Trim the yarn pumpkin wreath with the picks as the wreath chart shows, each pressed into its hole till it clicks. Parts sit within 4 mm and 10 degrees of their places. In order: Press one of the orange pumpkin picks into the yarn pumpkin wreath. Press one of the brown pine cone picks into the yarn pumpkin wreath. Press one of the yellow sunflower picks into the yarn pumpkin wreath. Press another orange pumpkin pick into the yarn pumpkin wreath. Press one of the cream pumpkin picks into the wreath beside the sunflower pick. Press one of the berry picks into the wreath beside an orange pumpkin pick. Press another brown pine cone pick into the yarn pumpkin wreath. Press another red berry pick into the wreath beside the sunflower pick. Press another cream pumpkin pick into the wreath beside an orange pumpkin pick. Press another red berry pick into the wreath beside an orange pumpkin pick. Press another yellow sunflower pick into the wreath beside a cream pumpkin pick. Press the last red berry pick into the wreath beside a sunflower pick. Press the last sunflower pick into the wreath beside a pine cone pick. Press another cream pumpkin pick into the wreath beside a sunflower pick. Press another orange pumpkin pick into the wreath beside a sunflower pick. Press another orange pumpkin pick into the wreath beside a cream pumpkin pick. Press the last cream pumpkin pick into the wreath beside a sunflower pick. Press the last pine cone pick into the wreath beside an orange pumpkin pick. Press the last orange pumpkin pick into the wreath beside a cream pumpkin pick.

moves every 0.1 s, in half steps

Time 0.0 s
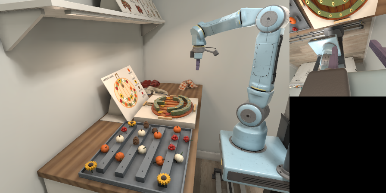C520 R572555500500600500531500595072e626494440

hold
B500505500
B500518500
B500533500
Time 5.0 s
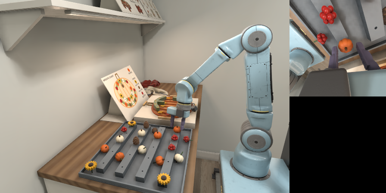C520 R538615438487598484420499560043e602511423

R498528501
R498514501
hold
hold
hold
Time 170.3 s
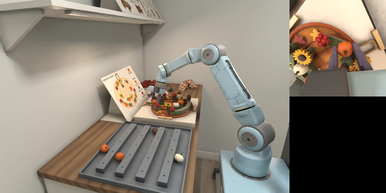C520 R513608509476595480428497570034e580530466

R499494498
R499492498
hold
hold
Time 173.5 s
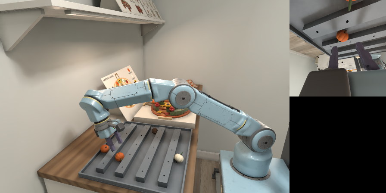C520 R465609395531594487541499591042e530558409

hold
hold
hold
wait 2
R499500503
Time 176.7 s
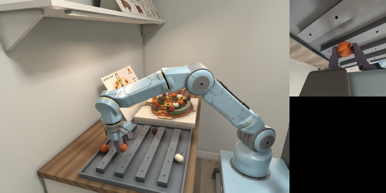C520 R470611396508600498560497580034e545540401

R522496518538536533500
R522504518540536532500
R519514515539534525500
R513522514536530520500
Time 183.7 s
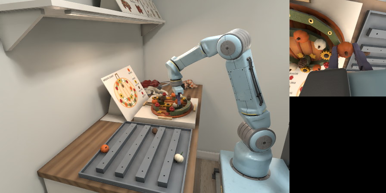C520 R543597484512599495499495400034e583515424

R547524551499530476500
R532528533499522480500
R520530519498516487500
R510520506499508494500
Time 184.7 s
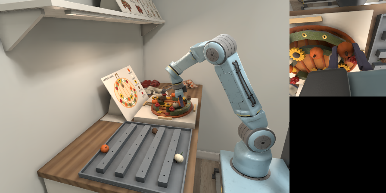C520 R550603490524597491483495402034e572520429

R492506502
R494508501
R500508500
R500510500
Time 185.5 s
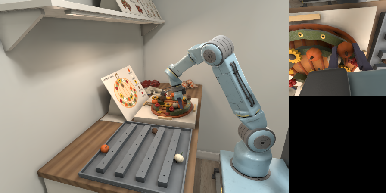C520 R549606490524597491483495402034e570522429

R500512500
R500524500
R500524500
R500520500
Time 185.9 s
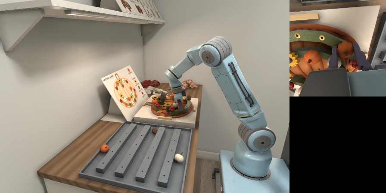C520 R549609490523597490483494402034e568522430

hold
hold
R500506500
R500494500
R500492500
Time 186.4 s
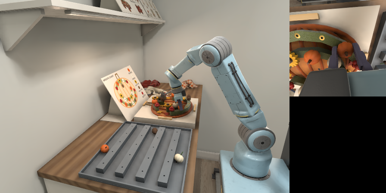C520 R549609490523597490483494402034e569522430

hold
hold
hold
R500496500502500499510
R500498500502500499508
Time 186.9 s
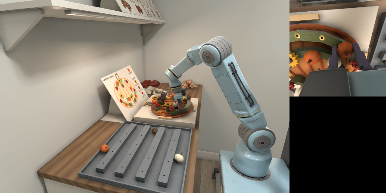C520 R549608490524597490483494402035e569522430

hold
hold
R498486501501498502500
R498464501499496503500
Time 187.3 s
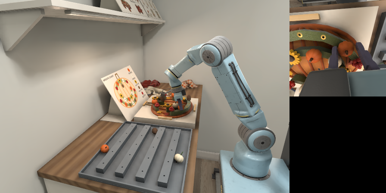C520 R548607490524597491484495401042e569522430

R494454492498482505500
R484462477500460513500
R477474458499444521500
R475480448498440523500
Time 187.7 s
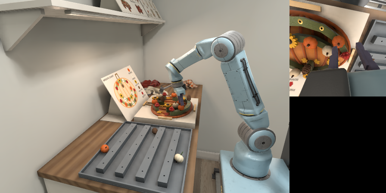C520 R545598485516599495511494401042e581516426

R471484441495440522500
R469486433493438523500
R469490428491440522500
R470492424489440519500
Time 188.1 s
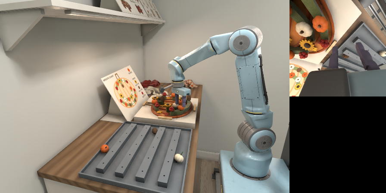C520 R539595471501600495556495417042e594512423

R470494419486440518500
R471496416484438517500
R472498416480438514500
R472500416479440512500
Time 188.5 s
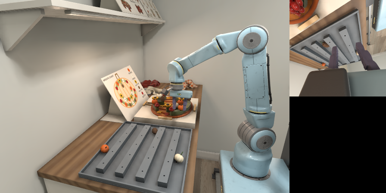C520 R533594452494598482588496452042e599511422

R474502415478440510500
R476504414478440506500
R475506412478438504500
R477506411477438502500
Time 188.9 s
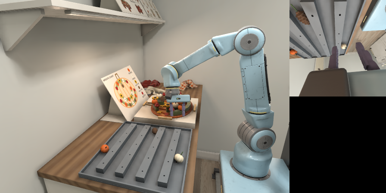C520 R528595436500594467600497491042e593512420

R480508412476438501500
R483512415476440496500
R484516417477438493500
R486518420478438491500
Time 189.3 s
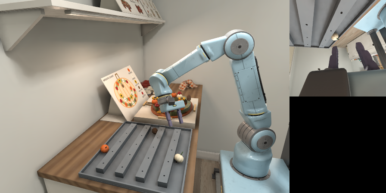C520 R524597414523586454590499543042e581516418

R487520422480440487500
R489524427482440486500
R494530432484440486500
R495536440485440483500e426544471
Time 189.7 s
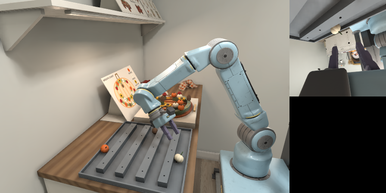C520 R522602400549577459565499576042e565523414

R497542453488446484500
R499548467491460486500
R503536483496474491500
R500516496
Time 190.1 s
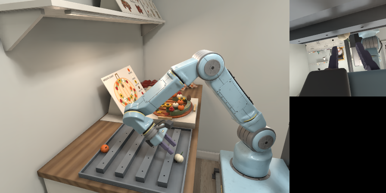C520 R522611391569567475534500594042e553532409

R500504500
hold
hold
R513518496500494500500
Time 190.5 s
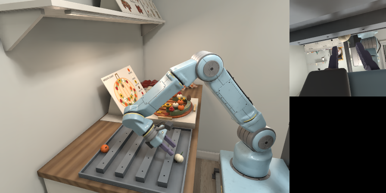C520 R522612390570567477531500595042e553532409

R529538490500490500500
R531540490500492500500
R523534493
R514522497
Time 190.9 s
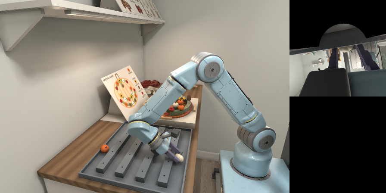C520 R527619389572567480526500596042e552533407

R509512500
hold
hold
hold
R500500500500500500460
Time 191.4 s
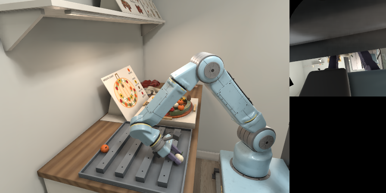C520 R528622388572567480526500596042e552533406

R500500500500500500460
R500500500500500500460
R500500500500500500464
hold
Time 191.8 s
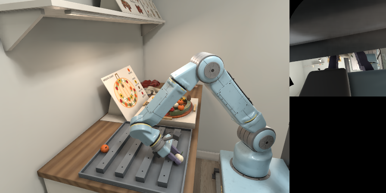C520 R528622388571567480526500596035e552533406

hold
hold
hold
R500474500
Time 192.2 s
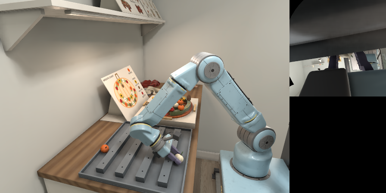C520 R528621388572567480526500596035e552533406

R498452501501504502500
R496458500504520513500
R489480501507536523500
R487490500512546530500
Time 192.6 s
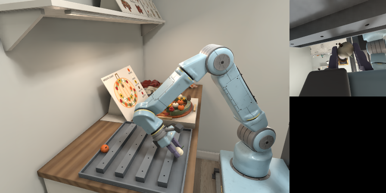C520 R527614389558576471544501590035e560527408

R483496502515550531500
R484498503519552531500
R484498503523552529500
R484498503527552527500
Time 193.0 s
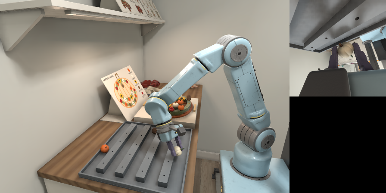C520 R523613389526591467575502566035e574519407

R483498506527552524500
R486498507530552521500
R486498507531552518500
R486500507531550514500
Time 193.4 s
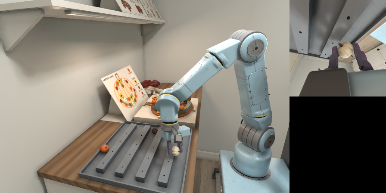C520 R520613390501599483595504532035e584515405

R488500508534550510500
R490500507535552508500
R490500507536552505500
R490500507538552501500e489516441
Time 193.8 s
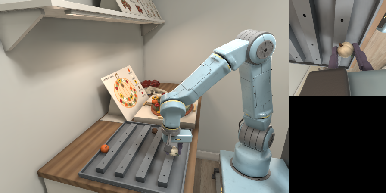C520 R518613392495600507600505500035e587516398

R490500507538554497500e480524432
R492502506535552494500e471530432
R495502507535552490500
R496502506535552485500
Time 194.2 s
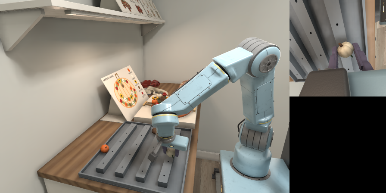C520 R516613394511592536591506458035e581522383

R496502506534552483500
R498504505531552481500
R502506504527550478500
R502510504518536482500
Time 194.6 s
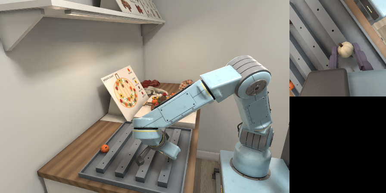C520 R516614395540579546570507429035e569534371

R501516502510520488500
hold
R500506500
hold
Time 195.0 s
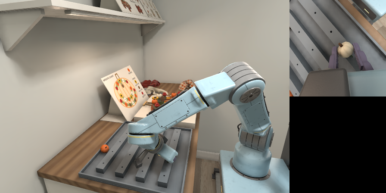C520 R516616395545577546566507425035e564538369

R500500500500502500500
hold
R500500500500500500500
R500500500500498500510
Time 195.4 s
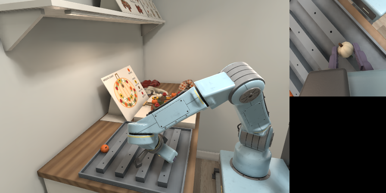C520 R516616395545577546565507425035e564538369

R500500500500500500508
hold
hold
hold
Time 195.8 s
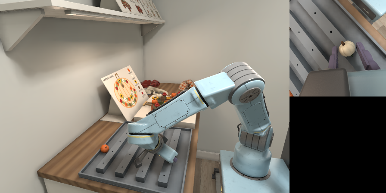C520 R516616395545577546565507425043e564538369

R499500503
R497498504498498501500
R496500502484492517500
R495502498467482534500
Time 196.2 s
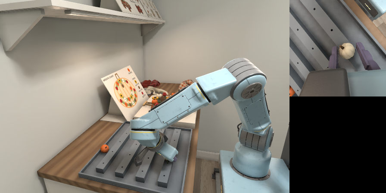C520 R515616395536584541568506427043e566536371

R496502497458476541500
R493502495454476542500
R493502495450476540500
R495500494449476536500
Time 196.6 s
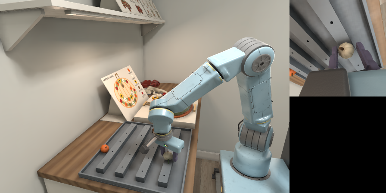C520 R514617394503599511579504439043e579522386

R495500494449474532500
R495500494450474529500
R496500495452478525500
R497500495457480521500
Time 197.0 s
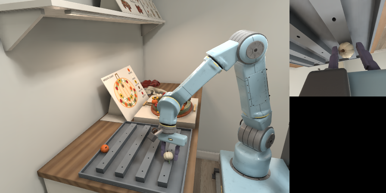C520 R513617393484595474588501452043e584516403

R499500494458480518500
R499500494459480516500
R499498494456480515500
R497498495461482512500
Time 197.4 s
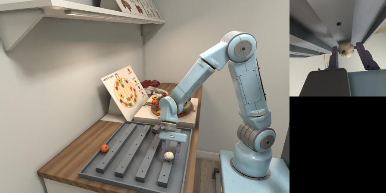C520 R513617391480581444594499465043e580516411

R496498497479490508500
hold
hold
hold
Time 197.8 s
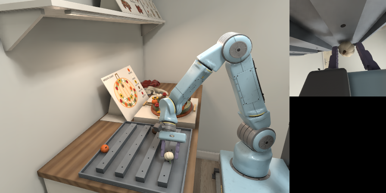C520 R513616391480577439595499468043e578517413

hold
R500500500500500500460
R500500500500500500460
R500500500500500500461
